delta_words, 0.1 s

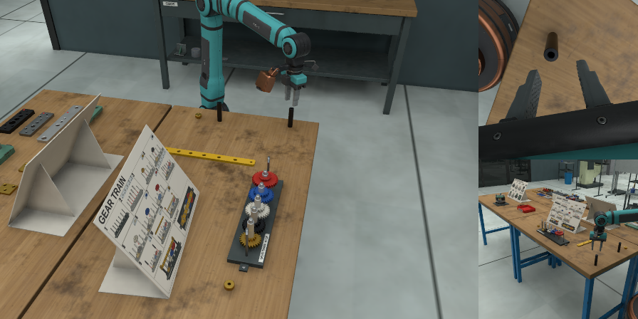R 207 837 1510, -1 100 -1, 47 -1 -88, 44. Base. Camera 1818, 0 60 80, 100 0 0

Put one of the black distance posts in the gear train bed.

R right 4 down 1 away 12 tipaway 1 cw 1 tipright 1 B500500500
